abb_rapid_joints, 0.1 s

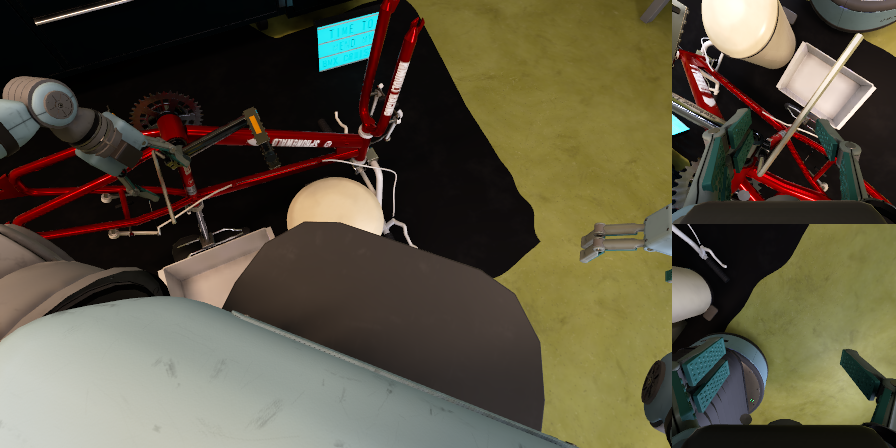R joints 31 24 83 22 -114 -3, 429 -354 629, 0 0 -100, 0 -100 0, 120. L joints -16 71 92 83 -62 -106, 317 464 610, 21 -20 -96, -95 20 -25, 74. Torso joints 133. Camera 78 22 1192, 40 15 -90, 35 -94 0
T_ROB_R: MoveAbsJ [30.8,23.8,82.7,22.3,-114.1,-3.3], vmax, fine, tool0;
T_ROB_R: g_MoveTo 119.9;
T_ROB_L: MoveAbsJ [-16.1,71.2,91.8,83.1,-62.5,-105.8], vmax, fine, tool0;
T_ROB_L: g_MoveTo 73.9;
Set_torso [133.0];

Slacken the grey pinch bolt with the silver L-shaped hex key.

T_ROB_R: g_MoveTo 120.0;
T_ROB_L: MoveAbsJ [-19.8,72.3,95.2,82.8,-59.3,-80.4], vmax, fine, tool0;
T_ROB_L: g_MoveTo 113.8;
